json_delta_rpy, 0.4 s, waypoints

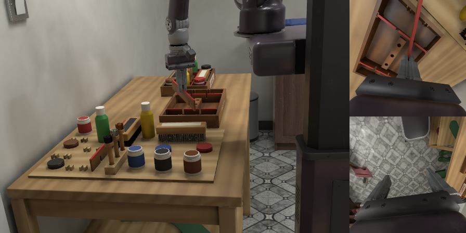R 312 -159 354, 0 0 -100, 0 100 0, 94. L 350 426 111, 0 0 -100, -33 94 0, 4. Base. Camera -994 297 480, 94 11 -33, 9 -99 -8

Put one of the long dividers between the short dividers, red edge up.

{"right": {"position": {"x": 0.2, "y": -0.1, "z": -0.1}, "rotation": {"roll": 0.1, "pitch": 0.0, "yaw": 0.0}}, "left": {"position": {"x": 44.4, "y": -7.9, "z": -9.4}, "rotation": {"roll": -0.1, "pitch": -0.4, "yaw": -20.8}, "grip": 0.00}}
